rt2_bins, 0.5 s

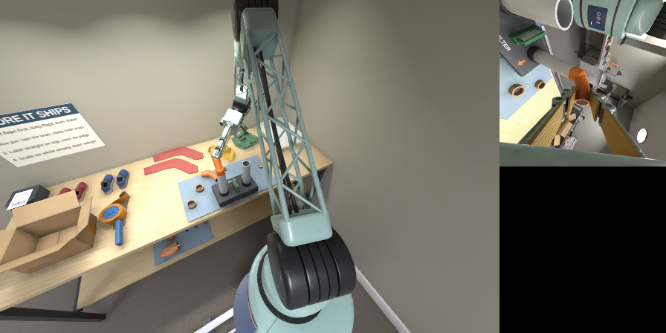R 592 -137 300, -40 84 -36, -40 19 90, 36. Base. Camera 39 156 856, 51 -47 -73, -68 -73 0

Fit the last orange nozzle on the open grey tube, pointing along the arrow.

0 129 125 129 128 128 128 174 128 128 128
